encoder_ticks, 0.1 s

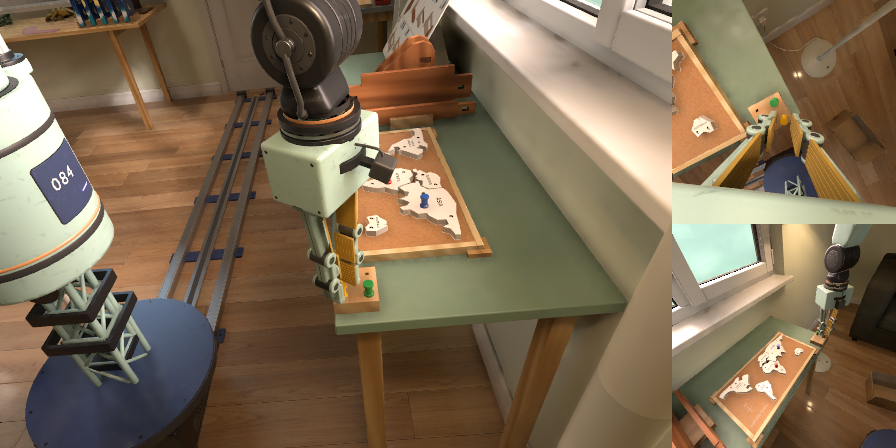R joints 22 50 120 1 10 13, 635 -249 62, 0 0 -100, -59 -81 0, 28. Torso joints 168. Camera 660 -680 504, -4 78 -62, 99 -3 -10
2303,2622,3410,2056,2161,2197,28,168

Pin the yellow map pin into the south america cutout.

2303,2628,3410,2056,2153,2198,28,168
